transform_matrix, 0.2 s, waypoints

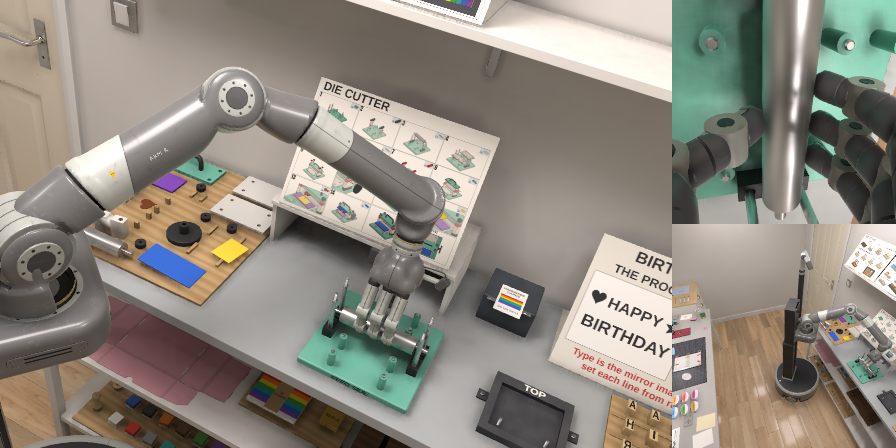R 670 -154 74, -20 -15 -97, -78 -57 25, 29, tips 0 -25 174, 30 28 178, 0 28 178, -30 28 178. Camera 45 -854 1011, 45 66 -60, 88 -46 15
matrix: 0.594 -0.778 -0.204 0.670 -0.804 -0.574 -0.152 -0.154 0.001 0.255 -0.967 0.074; gripper: 0.029; thumb: 0.000 -0.025 0.174; index: 0.030 0.028 0.178; middle: 0.000 0.028 0.178; ring: -0.030 0.028 0.178

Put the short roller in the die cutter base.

matrix: 0.589 -0.779 -0.216 0.670 -0.808 -0.571 -0.145 -0.154 -0.010 0.260 -0.965 0.073; gripper: 0.015; thumb: 0.000 -0.003 0.164; index: 0.030 0.015 0.174; middle: 0.000 0.015 0.174; ring: -0.030 0.015 0.174
